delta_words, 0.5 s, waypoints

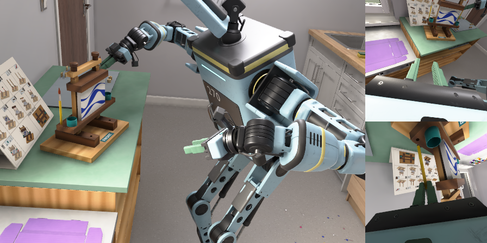R -294 512 1450, -64 52 -57, 67 1 -74, 7. L 72 517 871, -72 49 49, 57 0 82, 32. Base. Camera 765, 4 45 89, 100 -8 0

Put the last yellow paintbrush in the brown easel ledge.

R right 1 down 11 near 3 ccw 1 close 2 L right 0 B500500500
